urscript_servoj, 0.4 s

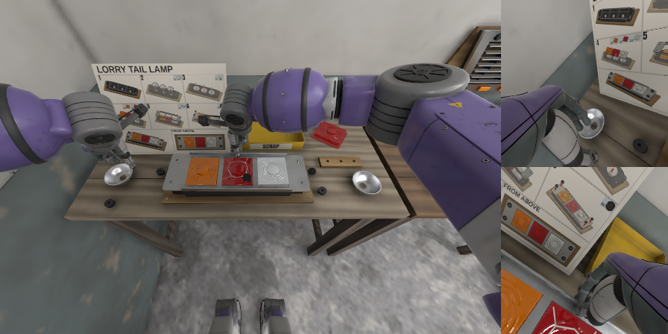R joints 97 12 -102 84 -119 70 -100, 497 43 59, -26 0 -97, 97 1 -26, 0, tips 15 39 124, 24 52 124, 6 52 125, -10 41 59. L joints 112 68 -115 122 49 -91 122, 417 350 117, 0 0 -100, -47 -89 0, 36, tips 15 -21 124, 24 -72 125, 6 -72 125, -10 -40 66. Torso joints 506. Base. Head 0 54. Camera 114 0 511, 58 0 -81, 0 -100 0
servoj([1.6976, 0.2141, -1.7866, 1.4655, -2.0707, 1.2181, -1.7525]) # right
rq_move(255) # right
set_thumb([0.015, 0.039, 0.124]) # right
set_index([0.024, 0.052, 0.124]) # right
set_middle([0.006, 0.052, 0.125]) # right
set_ring([-0.010, 0.041, 0.059]) # right
servoj([1.9480, 1.1852, -2.0129, 2.1308, 0.8600, -1.5912, 2.1298]) # left
rq_move(159) # left
set_thumb([0.015, -0.021, 0.124]) # left
set_index([0.024, -0.072, 0.125]) # left
set_middle([0.006, -0.072, 0.125]) # left
set_ring([-0.010, -0.040, 0.066]) # left
set_torso([0.506])
set_base([0.000, 0.000, 0.0000])
set_head([-0.0010, 0.9485])

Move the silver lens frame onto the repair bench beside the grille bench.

servoj([1.7295, 0.2242, -1.7649, 1.4857, -2.0327, 1.2491, -1.7668]) # right
rq_move(254) # right
set_thumb([0.022, 0.083, 0.095]) # right
set_index([0.018, 0.032, 0.113]) # right
set_middle([0.004, 0.030, 0.110]) # right
set_ring([-0.010, 0.042, 0.057]) # right
servoj([1.9465, 1.1850, -2.0138, 2.1310, 0.8592, -1.5907, 2.1308]) # left
rq_move(158) # left
set_thumb([0.015, -0.020, 0.124]) # left
set_middle([0.007, -0.072, 0.125]) # left
set_ring([-0.010, -0.040, 0.065]) # left
set_head([-0.0005, 0.9457])
